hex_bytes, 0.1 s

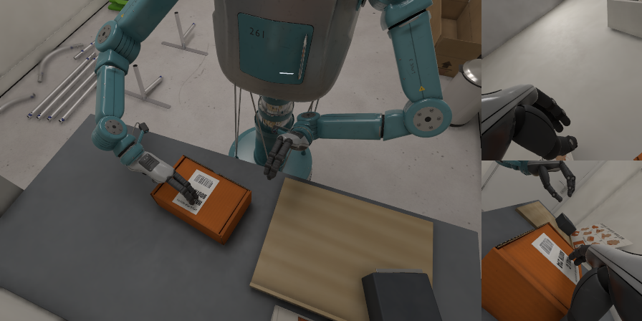R -200 681 329, 22 95 -21, 81 -30 -50, 96, tips 15 -32 110, 21 125 111, 4 126 112. L 56 578 325, -49 28 -82, 14 96 24, 18, tips 15 -31 124, 21 -63 126, 4 -64 125. Base. Camera 1499, -2 85 53, 100 3 0

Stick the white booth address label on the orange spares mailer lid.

7E67ED842800800800000800800800800800800800800800800800800800800800D02800800800800800800800800800800800800
